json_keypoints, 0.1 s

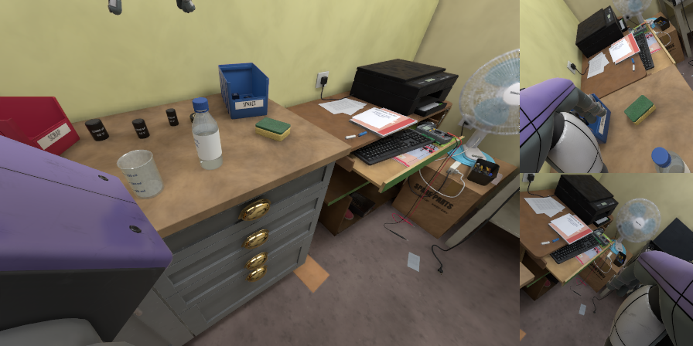R 480 67 366, 0 0 -100, 100 0 0, 96, tips 15 -12 123, 21 106 124, 4 106 125, -13 107 122. L 350 477 322, 0 0 -100, -100 0 0, 96, tips 15 12 123, 21 -106 124, 4 -106 125, -13 -107 122. Camera 170 60 330, 54 54 -65, 71 -71 0
{"right": {"points": [479.7, 66.6, 485.9, 421.8, 66.6, 365.8, 537.8, 66.6, 366.0], "thumb": [14.9, -12.0, 123.1], "index": [21.1, 105.6, 124.3], "middle": [3.9, 106.3, 125.3], "ring": [-12.6, 106.7, 121.6]}, "left": {"points": [350.3, 477.3, 442.2, 292.3, 477.3, 322.2, 408.3, 477.2, 322.2], "thumb": [15.0, 12.0, 123.1], "index": [21.1, -105.7, 124.2], "middle": [4.0, -106.1, 125.3], "ring": [-12.6, -106.7, 121.6]}}

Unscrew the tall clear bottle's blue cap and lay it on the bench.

{"right": {"points": [478.2, 71.4, 477.8, 421.0, 76.0, 358.2, 534.2, 77.0, 357.7], "thumb": [14.9, -7.0, 124.1], "index": [21.1, 100.6, 125.2], "middle": [3.9, 101.3, 125.3], "ring": [-12.6, 101.7, 121.6]}, "left": {"points": [352.5, 476.6, 439.2, 300.1, 479.8, 319.2, 404.8, 473.3, 319.2], "thumb": [15.0, 1.0, 124.1], "index": [21.1, -94.7, 125.2], "middle": [4.0, -94.1, 125.3], "ring": [-12.6, -94.7, 121.6]}}
